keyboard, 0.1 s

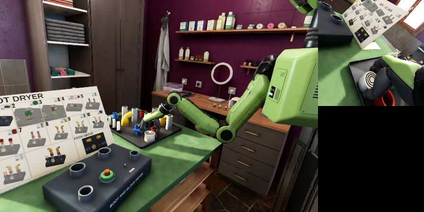R -18 397 784, 0 100 0, -99 0 10, 46, tips 15 16 124, 24 76 125, 5 77 125, -10 40 61. Base. Camera 431, 2 30 96, 100 -7 0

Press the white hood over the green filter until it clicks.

> a2 r11 s1 x15
